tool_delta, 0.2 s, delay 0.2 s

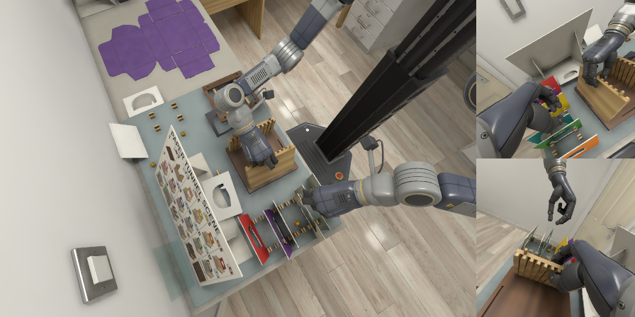R 94 673 229, 36 92 -17, 35 -30 -89, 10, tips 14 34 124, 24 59 125, 8 60 126, -10 43 56, -22 42 51. L 201 611 114, -9 97 24, 93 0 36, 12, tips 15 -33 124, 23 -60 125, 6 -60 126, -10 -40 66, -21 -39 60. Base. Camera 813, -1 94 33, 100 1 0

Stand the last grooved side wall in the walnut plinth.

R500513503514499503490t506527489i498487495m498485493r500500500l500500500 L500500500500500500500t500500500i500500501m500500500r500500500l501500499 B500500500
